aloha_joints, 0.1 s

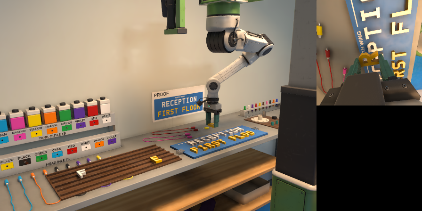R joints 85 89 -136 124 -121 54 -41, 531 -151 938, 0 -1 -100, -100 -1 0, 49. Torso joints 604. Base. Camera -552 939 1406, 81 -54 -23, -56 -83 -2
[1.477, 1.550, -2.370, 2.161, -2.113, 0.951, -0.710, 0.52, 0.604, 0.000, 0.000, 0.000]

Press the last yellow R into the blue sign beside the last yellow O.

[1.694, 1.558, -2.354, 2.098, -2.053, 0.927, -0.998, 0.42, 0.605, 0.000, 0.000, 0.000]
